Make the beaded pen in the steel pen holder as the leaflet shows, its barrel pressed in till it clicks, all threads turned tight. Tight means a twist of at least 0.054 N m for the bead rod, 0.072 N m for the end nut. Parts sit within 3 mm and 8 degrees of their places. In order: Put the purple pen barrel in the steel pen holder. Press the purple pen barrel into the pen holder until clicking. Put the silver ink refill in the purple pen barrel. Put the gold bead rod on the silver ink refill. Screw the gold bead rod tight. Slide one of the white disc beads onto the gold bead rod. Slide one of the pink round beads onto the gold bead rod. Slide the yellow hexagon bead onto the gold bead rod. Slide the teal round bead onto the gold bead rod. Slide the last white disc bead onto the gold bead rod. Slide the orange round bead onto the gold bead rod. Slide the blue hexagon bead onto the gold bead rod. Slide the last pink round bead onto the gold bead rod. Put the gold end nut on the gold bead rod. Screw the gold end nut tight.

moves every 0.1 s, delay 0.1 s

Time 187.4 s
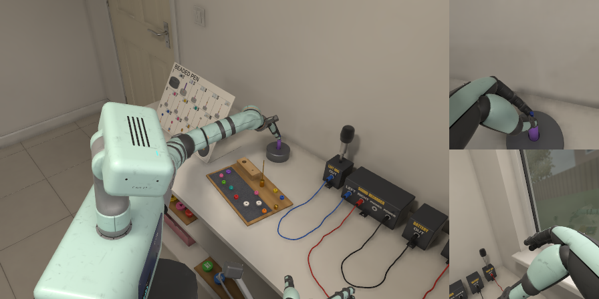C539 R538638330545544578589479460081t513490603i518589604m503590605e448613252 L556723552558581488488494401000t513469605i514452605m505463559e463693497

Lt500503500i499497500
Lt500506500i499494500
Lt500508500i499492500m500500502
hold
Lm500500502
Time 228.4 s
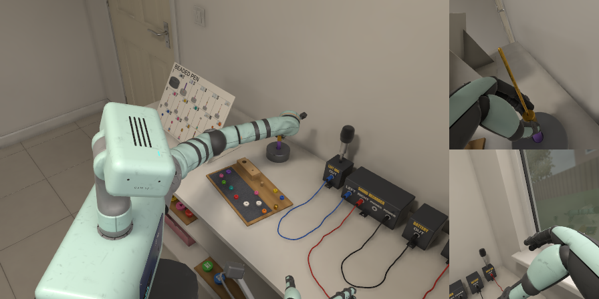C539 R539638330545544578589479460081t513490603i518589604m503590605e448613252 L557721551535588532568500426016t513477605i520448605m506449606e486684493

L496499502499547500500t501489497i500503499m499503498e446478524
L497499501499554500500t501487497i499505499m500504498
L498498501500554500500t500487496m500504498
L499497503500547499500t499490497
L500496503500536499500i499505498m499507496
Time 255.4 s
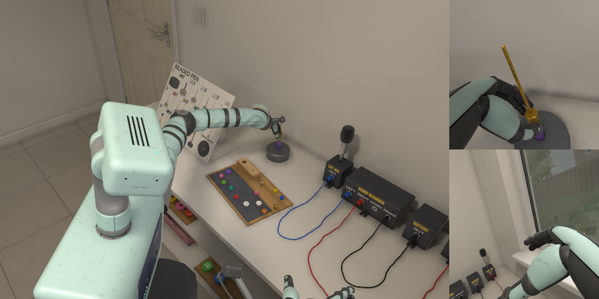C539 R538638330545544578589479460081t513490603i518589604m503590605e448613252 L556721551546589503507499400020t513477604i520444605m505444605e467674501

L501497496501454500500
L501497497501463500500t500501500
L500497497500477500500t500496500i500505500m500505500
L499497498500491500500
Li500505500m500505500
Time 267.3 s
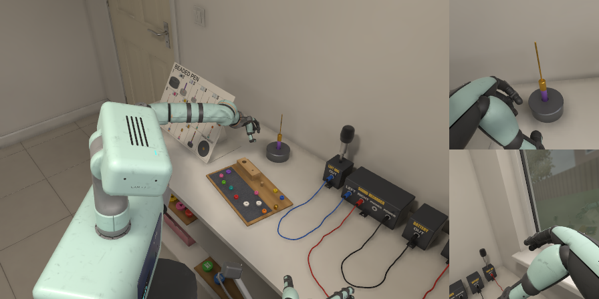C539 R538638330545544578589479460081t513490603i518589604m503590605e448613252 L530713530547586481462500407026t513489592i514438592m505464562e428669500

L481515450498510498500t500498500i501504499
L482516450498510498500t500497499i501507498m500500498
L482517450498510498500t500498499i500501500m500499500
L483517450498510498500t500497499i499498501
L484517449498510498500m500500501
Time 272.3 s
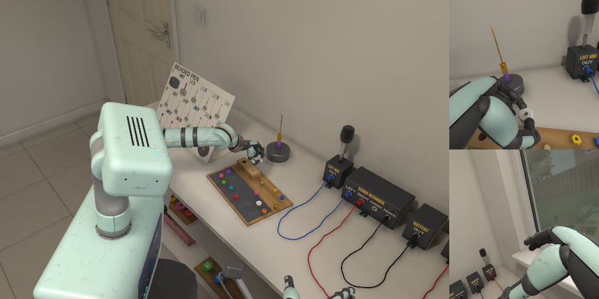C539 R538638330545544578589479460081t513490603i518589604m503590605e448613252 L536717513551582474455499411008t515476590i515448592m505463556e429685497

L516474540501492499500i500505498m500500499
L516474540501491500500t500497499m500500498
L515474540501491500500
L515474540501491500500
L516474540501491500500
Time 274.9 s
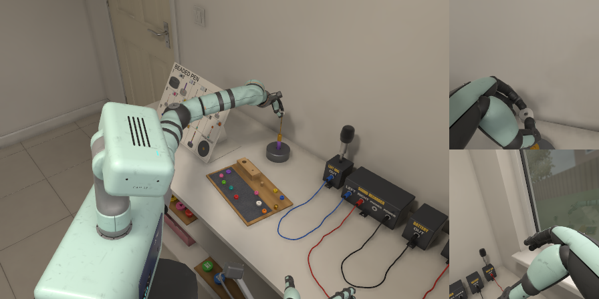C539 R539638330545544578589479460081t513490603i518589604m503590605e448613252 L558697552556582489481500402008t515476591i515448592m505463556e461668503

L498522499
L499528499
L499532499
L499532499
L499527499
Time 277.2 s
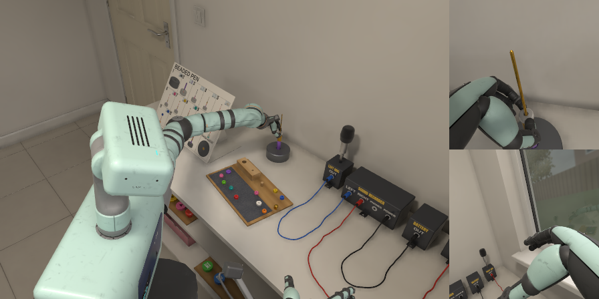C539 R538638330545544578589479460081t513490603i518589604m503590605e448613252 L558720552556582489481500402009t515477591i515447592m505463556e461679501

Lt500503500i500497500
Lt499505500i499493499m500500502
Lt499502499m500500504
Lm500500504
Li500499500m500500503
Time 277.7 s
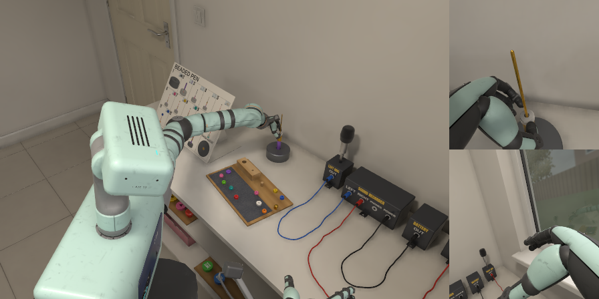C539 R538638330545544578589479460081t513490603i518589604m503590605e448613252 L558720552556582489481500402018t514482590i514440591m505463559e461679501

L494496500m500500502
L486494501
L479495497m500500501
L475497488
L475500476500502500500
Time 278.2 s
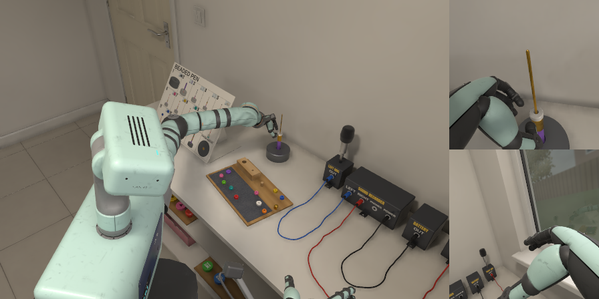C539 R538638330545544578589479460081t513490603i518589604m503590605e448613252 L551719551556582489481500402018t514481590i514439592m505463562e452677502

L477503465
L479506458500502500500
L479507455499503500500
L479507454499503500500
L479507454500503500500
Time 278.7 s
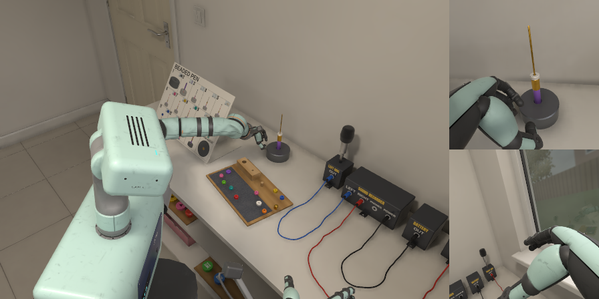C539 R538638330545544578589479460081t513490603i518589604m503590605e448613252 L539722531556582487477500403018t514481590i514440592m505463562e435681499

L479507454500503500500
L479507454499503500500
L479507455499503500500e479511488
L480507455499503500500e479510488
L482510457499503500500e483512487
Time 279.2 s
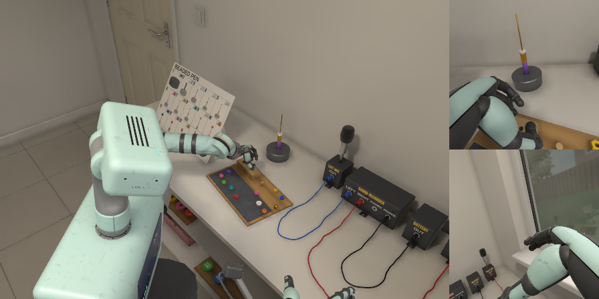C539 R538638330545544578589479460081t513490603i518589604m503590605e448613252 L528726507555582485473501404018t514481590i514440592m505463562e422688493

L487514463499503500500e488516487
L493517474e495517489
L500516487500501500500e501513494
L503511495
L502505499
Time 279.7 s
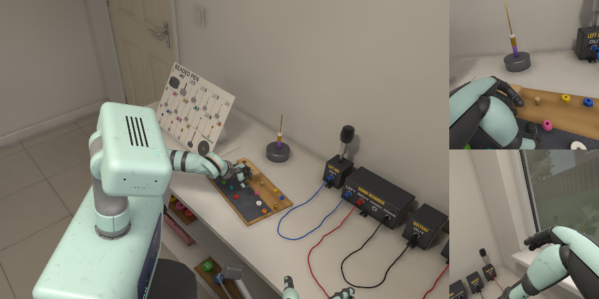C539 R538638330545544578589479460081t513490603i518589604m503590605e448613252 L524735493555582483470500405018t514481590i514440592m505463562e419696488

hold
hold
hold
L504505498
L509513496
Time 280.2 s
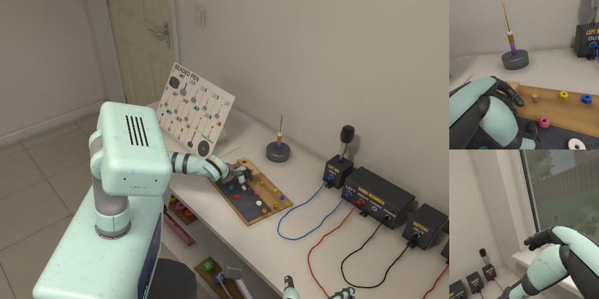C539 R538638330545544578589479460081t513490603i518589604m503590605e448613252 L526737492555582483470500405018t514481590i514440592m505463562e421697487

L510515496
L510514496
L508511497
L505508498
L502503498
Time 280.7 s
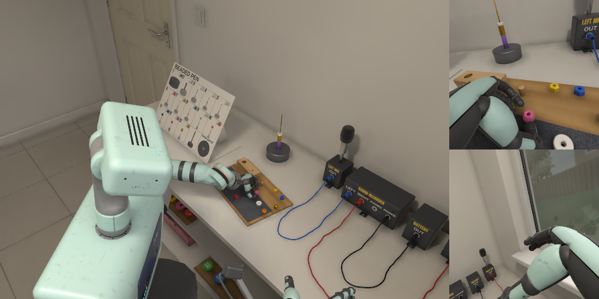C539 R538638330545544578589479460081t513490603i518589604m503590605e448613252 L531745491555582483470500405018t514481590i514440592m505463562e426704485

hold
hold
L499499500t500498500i500503500
Lt501495500i501505500
Li501505500
Li500505500
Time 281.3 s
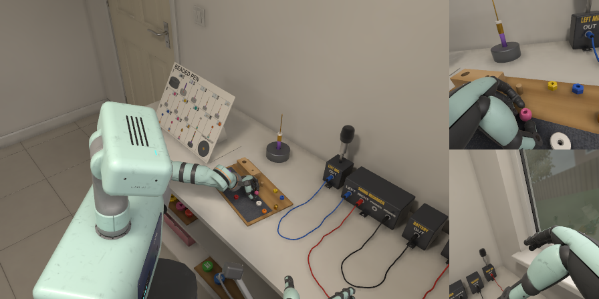C539 R538638330545544578589479460081t513490603i518589604m503590605e448613252 L531745491555582483470500405012t514478590i515444592m505463562e426704485

Li500505500
Lt500499500i500505500
Lt500498500i501505500
Lt500497500i501505500
Lt500499500i500501499
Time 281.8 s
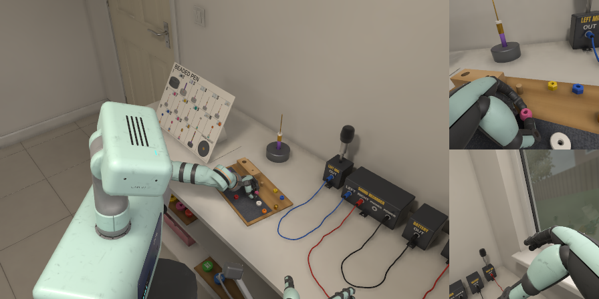C539 R538638330545544578589479460081t513490603i518589604m503590605e448613252 L531745491555582483470500405007t515476591i515450592m505463562e426704485

Lt500497498i500503497m500500498
Lm500500497
Lt500496498i501504498
Lt500497499m500500497
hold
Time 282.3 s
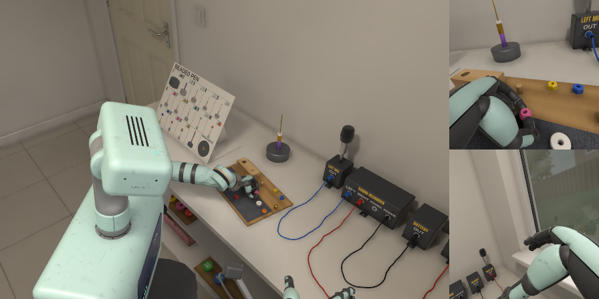C539 R538638330545544578589479460081t513490603i518589604m503590605e448613252 L531745491555582483470500405006t515475590i515450591m505463559e426704485

Lm500500497
L499497500
L499494500
L499489500i500504499m500500498e501492506
L500482501e501489508
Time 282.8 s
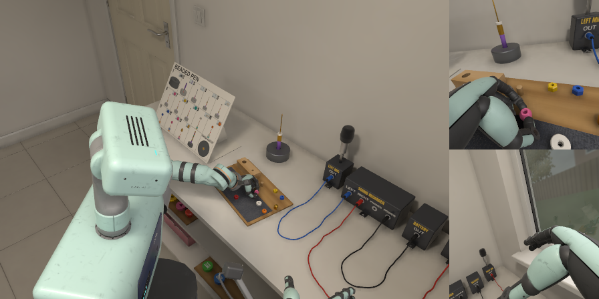C539 R538638330545544578589479460081t513490603i518589604m503590605e448613252 L531743491555582483470500405006t515475590i515450591m505463556e426703486

L501477505
L505473517500499500500
L509471529500497500500
L512470536500497500500
L513470537500497500500e513477516
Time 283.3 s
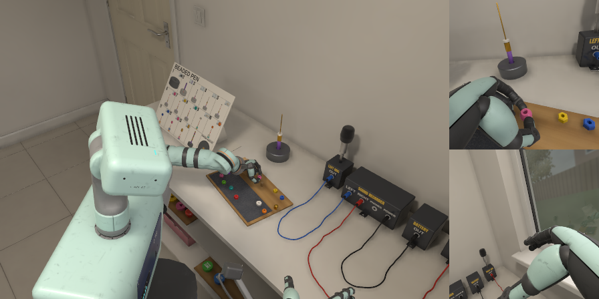C539 R538638330545544578589479460081t513490603i518589604m503590605e448613252 L535729502555582484473500404006t515475590i515450592m505463554e430694493

L512470538500496500500e514478514
L512470538500496499500e514479512
L512470538501496499500
L512470538501496500500
L512470538501496500500
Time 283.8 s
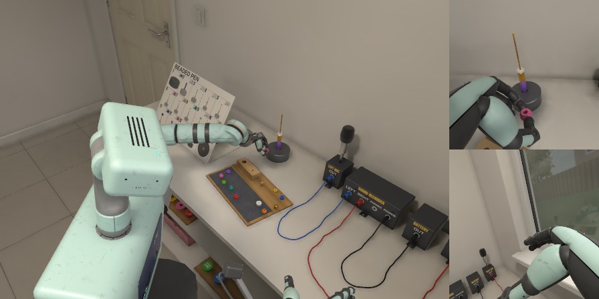C539 R538638330545544578589479460081t513490603i518589604m503590605e448613252 L542714524556582487479499402006t515475590i515450592m505463554e438682500

L512470537501497500500
L512470537501497500500
L512471537501496499500
L511472535501496499500
L510475532500497500500
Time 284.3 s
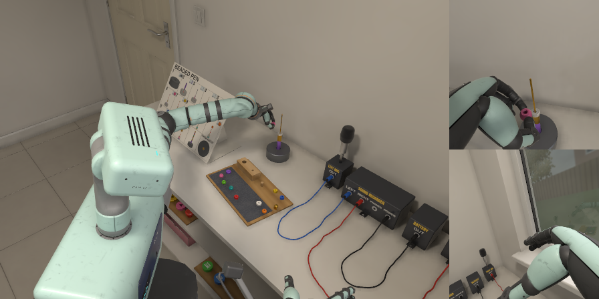C539 R538638330545544578589479460081t513490603i518589604m503590605e448613252 L550699544557582491485500401006t515475590i515450592m505463554e450673503

L508480524500497500500
L504486516
L501493507
hold
L498498500501499500500
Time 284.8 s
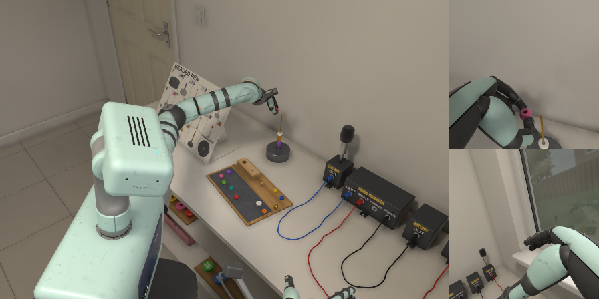C539 R538638330545544578589479460081t513490603i518589604m503590605e448613252 L553693552557582492487499401006t515475590i515450592m505463554e456669503

hold
L499498499
hold
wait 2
L499499498
hold
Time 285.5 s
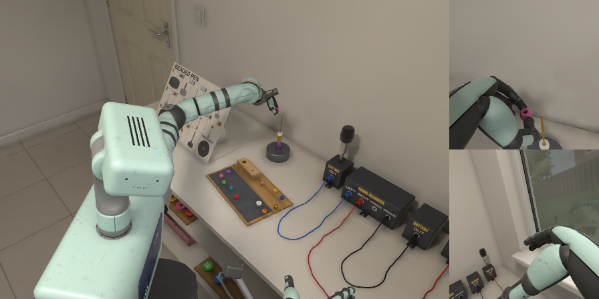C539 R538638330545544578589479460081t513490603i518589604m503590605e448613252 L552693552557582493488500401006t515475590i515450592m505463554e456669503

hold
hold
L506499498
L513500497
L512502497
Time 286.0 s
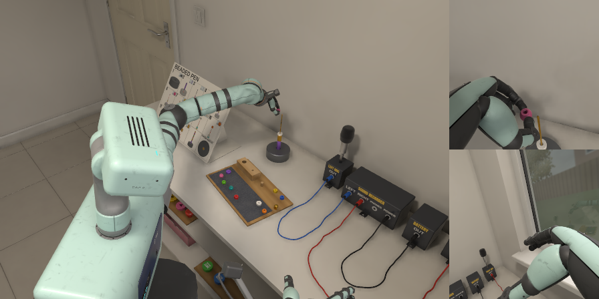C539 R538638330545544578589479460081t513490603i518589604m503590605e448613252 L555694552557582493488500401006t515475590i515450592m505463554e459668503

L508505498
L503508499
L499509499e501502500
L498510499
L499512499
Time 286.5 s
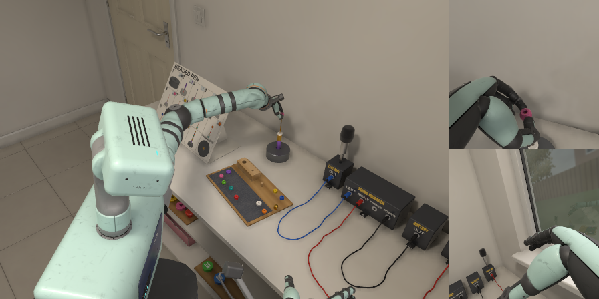C539 R538638330545544578589479460081t513490603i518589604m503590605e448613252 L558699552557582493488500401006t515475590i515450592m505463554e461669503

L499518498
L499524499
L499528499
L499527499
L498522499
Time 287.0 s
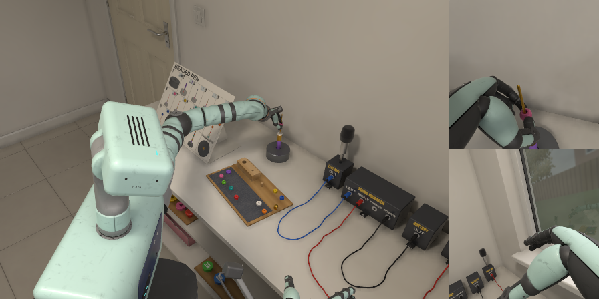C539 R538638330545544578589479460081t513490603i518589604m503590605e448613252 L558713551557582493488500401006t515475590i515450592m505463554e461676502

L498515499
L499507499
hold
hold
hold
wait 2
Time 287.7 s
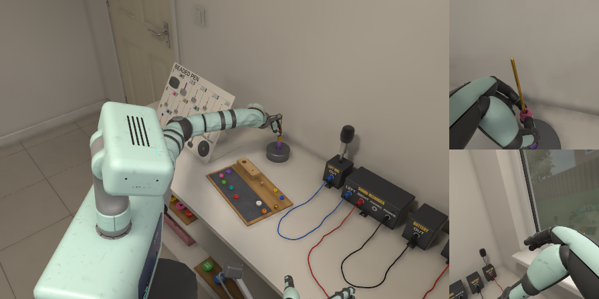C539 R538638330545544578589479460081t513490603i518589604m503590605e448613252 L558718551557582493488500401006t515475590i515450592m505463554e462679501

L498497500
hold
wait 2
Lt500498499i500502499
Lt501500500i500501500
Lt500501500i500499500
